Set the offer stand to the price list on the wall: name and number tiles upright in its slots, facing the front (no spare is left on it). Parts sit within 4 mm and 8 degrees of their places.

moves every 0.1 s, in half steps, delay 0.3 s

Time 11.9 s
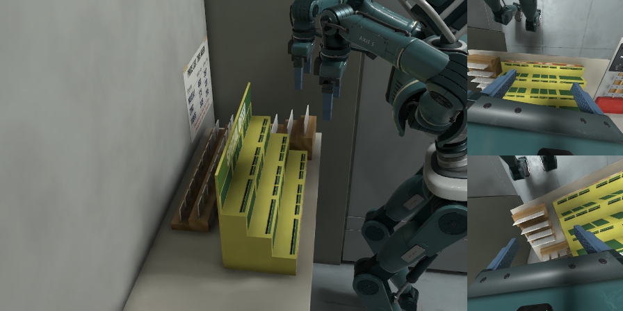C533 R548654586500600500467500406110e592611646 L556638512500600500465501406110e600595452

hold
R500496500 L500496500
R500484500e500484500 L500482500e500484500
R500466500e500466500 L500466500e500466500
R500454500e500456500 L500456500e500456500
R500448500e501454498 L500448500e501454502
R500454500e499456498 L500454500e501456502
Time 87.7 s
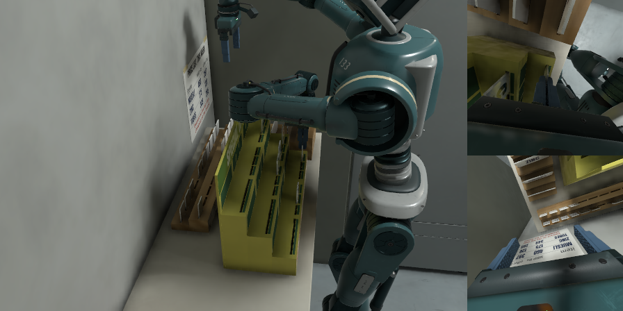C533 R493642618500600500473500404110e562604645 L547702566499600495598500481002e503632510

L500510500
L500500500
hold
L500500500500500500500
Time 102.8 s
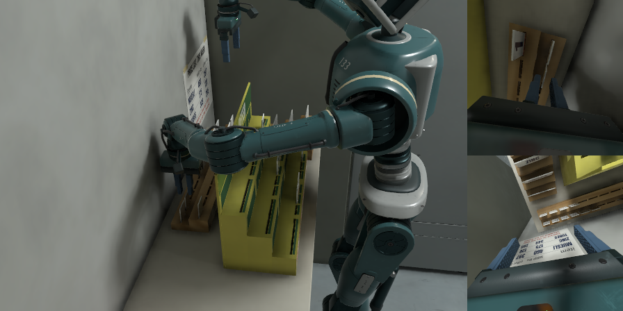C533 R493642618500600500473500404110e562604645 L457707524500600500402500518020e492632460

L501522502504502501500
L501522502
L500516500500500500500
L500512500
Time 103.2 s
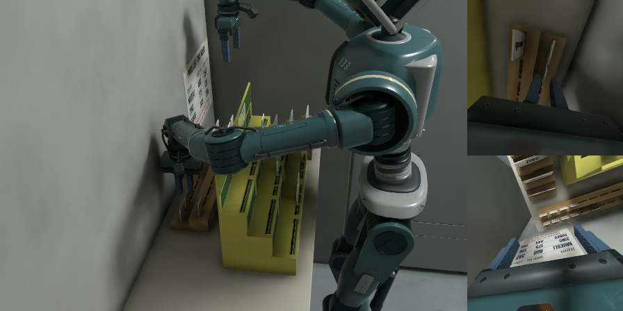C533 R493642618500600500473500404110e562604645 L457709524500600501402500519020e492634460

L500506500500500500480
hold
hold
hold
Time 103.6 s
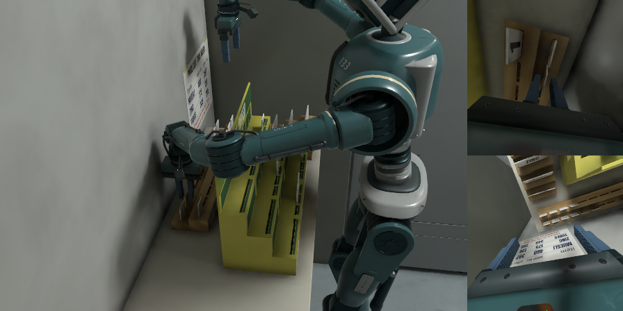C533 R493642618500600500473500404110e562604645 L457712524500600501402499519020e492635461

hold
hold
hold
hold
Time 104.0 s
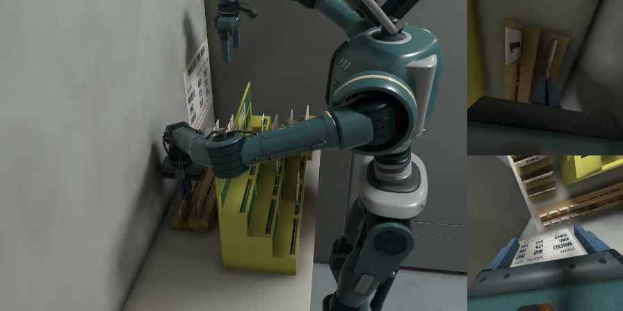C533 R493642618500600500473500404110e562604645 L457712525500600502402499519002e492635461

L500498500
L500484500
L500464500500502500500
L509438504500514500500
L521416507500528500500e496456487
L531396512499546498500e498444486
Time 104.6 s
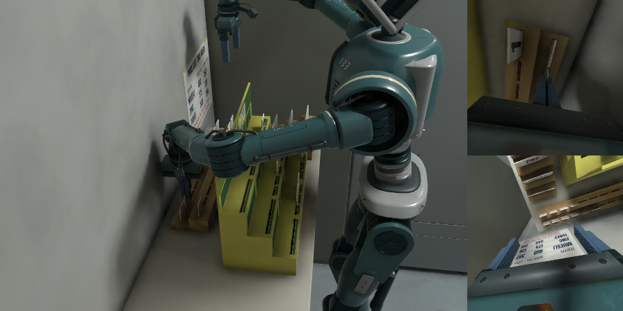C533 R493642618500600500473500404110e562604645 L457708525499600502402499520002e492633460

L537388514498562499500e497444490
L540384517498568501500e501446496
L543380521500570500500e502442501
L545380520499570498500e504442507
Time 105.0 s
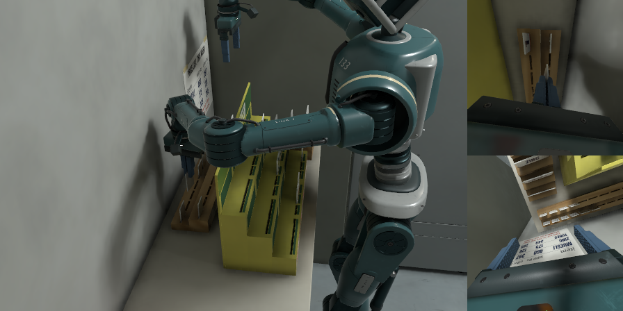C533 R493642618500600500473500404110e562603645 L464687527499600501414499551002e492622457

L545382520498568499500
L548384522498568499500
L550386521499570498500
L553394518500570500500
